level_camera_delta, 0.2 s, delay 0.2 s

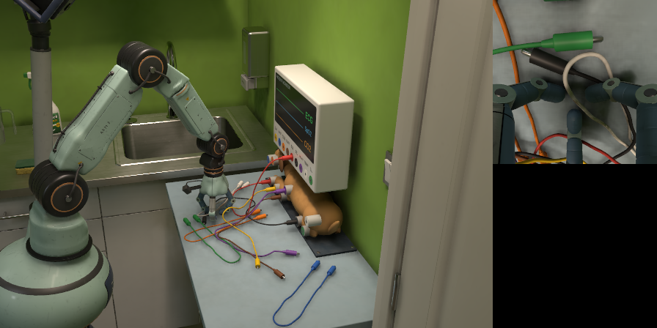R -105 888 1493, 0 100 -1, 8 1 100, 25, tips 0 -20 133, 18 11 132, -18 10 132. Camera 887, 0 43 90, 100 1 0

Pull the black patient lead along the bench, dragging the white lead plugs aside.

R500501500500500500486t500508500i493496500m506497500
